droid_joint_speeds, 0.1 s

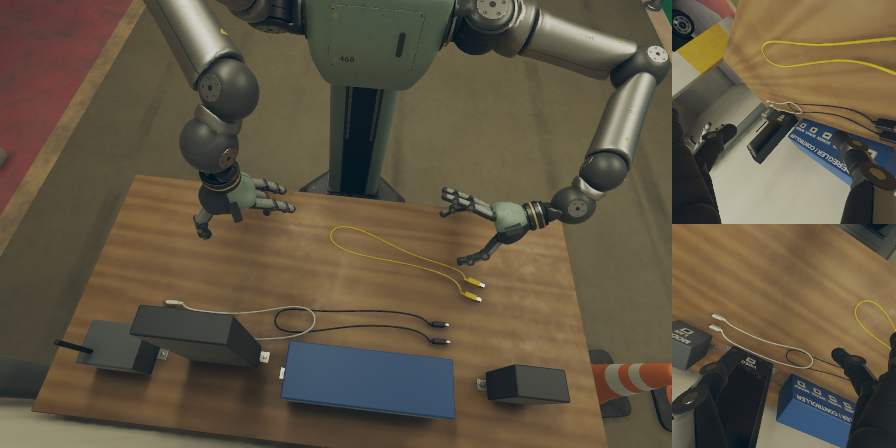R joints 139 24 -137 93 -69 41 26, 559 -229 1097, -2 -6 -100, -53 85 -4, 104, tips 0 -62 146, 23 102 129, 0 59 147, -23 102 129. L joints 67 81 -76 111 -38 37 8, 491 230 991, 15 -86 -49, 63 47 -62, 103, tips 0 62 146, 23 -102 129, 0 -59 147, -23 -102 129. Torso joints 712. Base. Camera 876 -22 1724, -47 -2 -88, -10 99 2

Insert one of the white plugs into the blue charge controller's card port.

[-0.22, 0.20, -0.11, -0.07, -0.01, -0.36, -1.36, 0.30, 0.000, 0.016, 0.001, 0.000, 0.000, 0.000, 0.000, -0.030, 0.000, 0.000, 0.000, 0.000, -0.01, 0.00, 0.00, 0.00, 0.01, 0.00, -0.01, 0.30, 0.000, -0.016, 0.001, 0.000, 0.000, 0.000, 0.000, 0.032, -0.001, 0.000, 0.000, 0.000, 0.004, 0.000, 0.000, 0.00]
